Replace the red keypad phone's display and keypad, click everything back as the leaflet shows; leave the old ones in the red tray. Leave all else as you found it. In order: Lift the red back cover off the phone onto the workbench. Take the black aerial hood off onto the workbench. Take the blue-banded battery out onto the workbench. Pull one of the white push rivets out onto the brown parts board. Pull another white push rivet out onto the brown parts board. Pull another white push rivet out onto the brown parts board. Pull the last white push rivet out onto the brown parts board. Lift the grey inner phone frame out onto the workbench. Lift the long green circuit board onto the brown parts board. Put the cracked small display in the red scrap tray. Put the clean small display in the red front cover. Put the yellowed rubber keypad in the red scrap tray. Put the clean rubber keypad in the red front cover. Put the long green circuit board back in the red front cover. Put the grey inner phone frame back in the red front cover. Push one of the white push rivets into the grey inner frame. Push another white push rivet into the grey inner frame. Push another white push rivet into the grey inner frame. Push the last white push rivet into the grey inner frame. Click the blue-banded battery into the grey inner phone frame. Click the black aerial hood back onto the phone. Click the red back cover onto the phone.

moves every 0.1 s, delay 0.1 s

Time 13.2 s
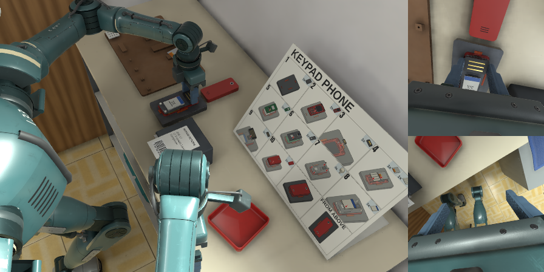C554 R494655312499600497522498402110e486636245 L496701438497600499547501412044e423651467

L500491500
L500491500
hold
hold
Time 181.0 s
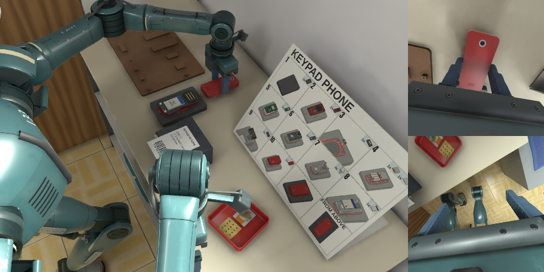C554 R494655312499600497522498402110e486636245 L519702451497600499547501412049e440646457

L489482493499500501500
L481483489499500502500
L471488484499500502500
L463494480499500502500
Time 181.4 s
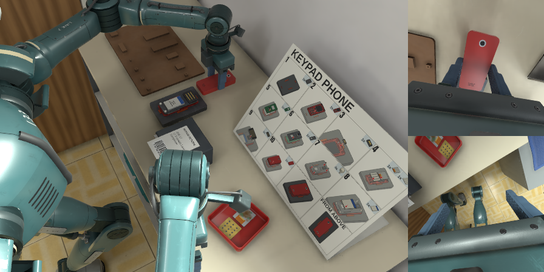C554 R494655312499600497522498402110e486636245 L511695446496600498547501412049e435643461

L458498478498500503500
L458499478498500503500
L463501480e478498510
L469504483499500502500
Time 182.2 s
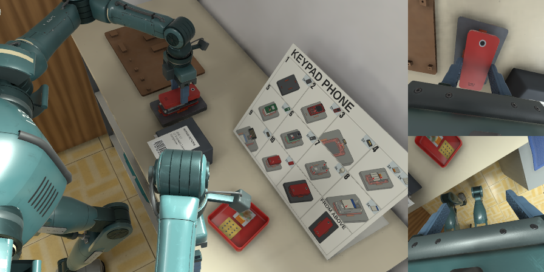C554 R494655312499600497522498402110e486636245 L488698434492600496547500412049e420644468

hold
hold
L500504501
L500507501
L500508501
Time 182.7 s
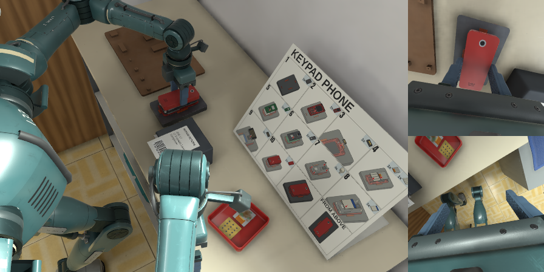C554 R494655312499600497522498402110e486635245 L488699434492600496547500412049e420645468

L501507500
L500505500
L500504500500500500500
L500504500
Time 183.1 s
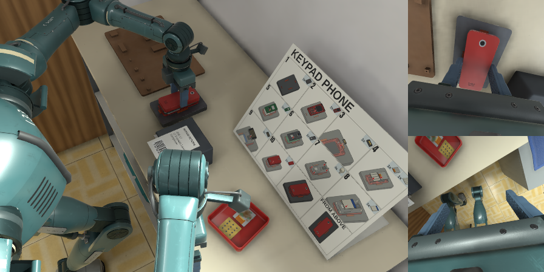C554 R494654312499600497522498402110e486635245 L488700434493600496547500412049e419645469

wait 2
L500504499
L501503498
L500504500
L499504501
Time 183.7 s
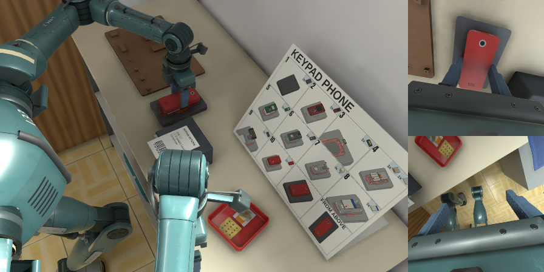C554 R494655312499600497522498402110e486636245 L488701434492600496547500412049e420645468

hold
hold
hold
L497503499501500499500
L495503497502500498500
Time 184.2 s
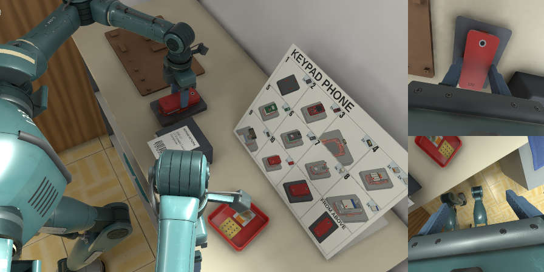C554 R494655312499600497522498402110e486635245 L488701434492600497548501412049e420645468

L496504497501499498500
L500501498501498498500
L499501500500501499500
L499501501500504499500
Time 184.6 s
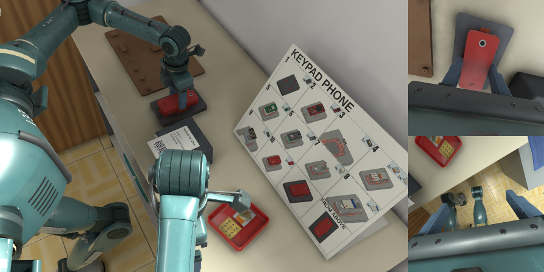C554 R494655312499600497522498402110e486635245 L487702434495600498547500412049e418645469

L500501501500502499500
L501502500501499499500
hold
L501500500500499500500
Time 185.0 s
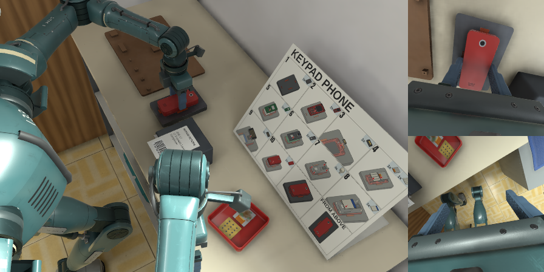C554 R494654312499600497522498402110e486635245 L487702434496600499547501412049e418646469

hold
L500500500
hold
L500502500
L500503500
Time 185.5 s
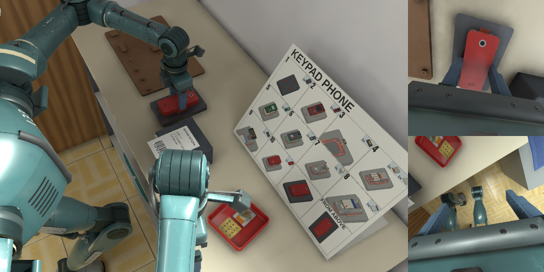C554 R494654312499600497522498402110e486635245 L487702434496600498547500412049e418646469

L500504500
L500505500500500500500
L500505500500500500500
L500505500500500500515
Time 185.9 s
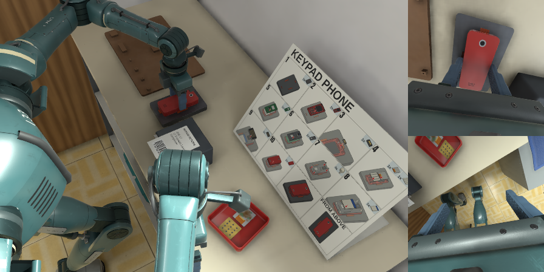C554 R494654312499600497522498402110e486635245 L487702434497600499547501412049e418646469

L500505500500500500509
hold
hold
hold
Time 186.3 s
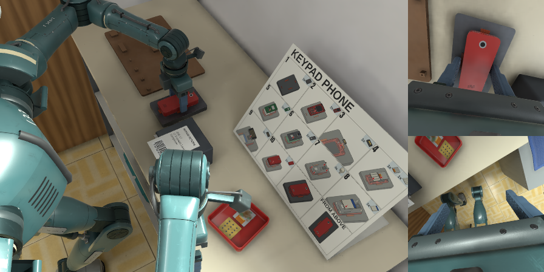C554 R494655312499600497522498402110e486636245 L487704434497600499547501412058e418646469

hold
L500496500500500500505
L500492500500500500514
L500486500
L500483501
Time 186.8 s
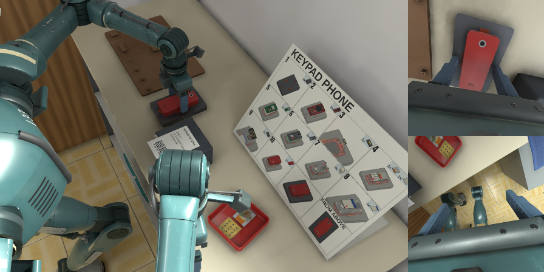C554 R494655312499600497522498402110e486635245 L487701434497600499547501412072e418645469

L501481500
L501483500
L500489499
hold
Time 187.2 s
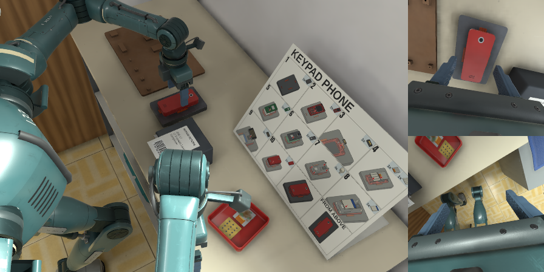C554 R494655312499600497522498402110e486635245 L488694434497600499547501412072e418644469

L500500500
hold
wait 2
L499490500
L497479500500500500508
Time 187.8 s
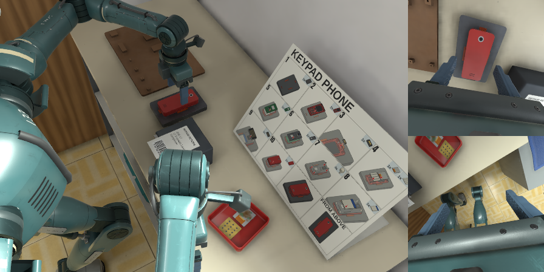C554 R494655312499600497522498402110e486635245 L487692434497600499547501412072e418643469

L494473497e497489500
L490474493
L484476490
L479480488
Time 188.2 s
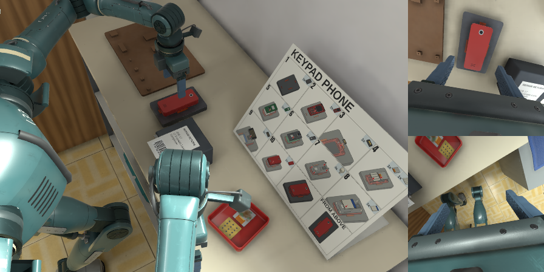C554 R494655312499600497522498402110e486635245 L483681431497600499547501412080e416639470

L474485486
L471489484
L473493484
L477497487
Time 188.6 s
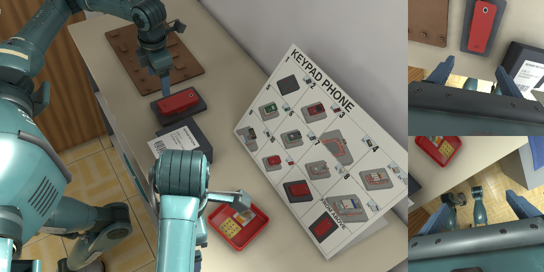C554 R494655312499600497522498402110e486635245 L473676425498600499547501412080e411638471

L486500493
L495500498
hold
hold
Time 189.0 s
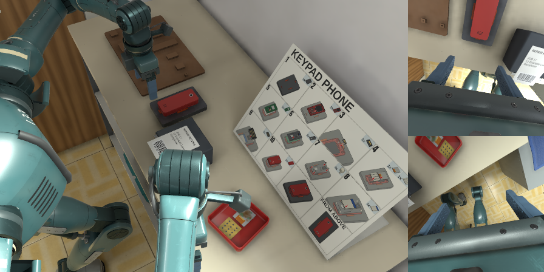C554 R494655312499600497522498402110e486635245 L468676423497600499548501412080e409638471

hold
hold
hold
hold
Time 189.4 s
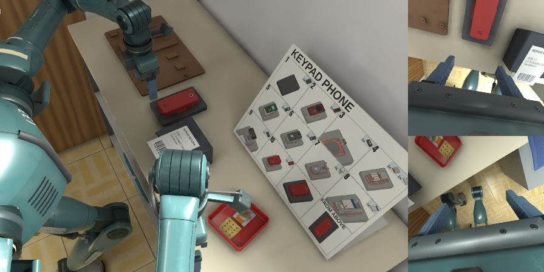C554 R494655312499600497522498402110e486635245 L468676423497600499547501412080e410638471

hold
hold
hold
hold
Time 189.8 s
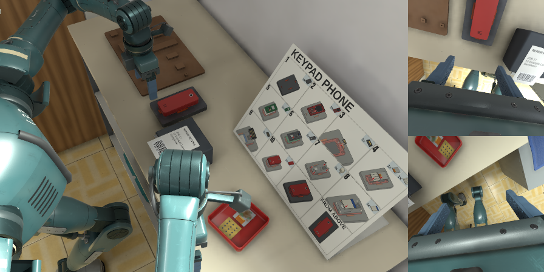C554 R494655312499600497522498402110e486635245 L468676423497600499547501412080e410638471

done
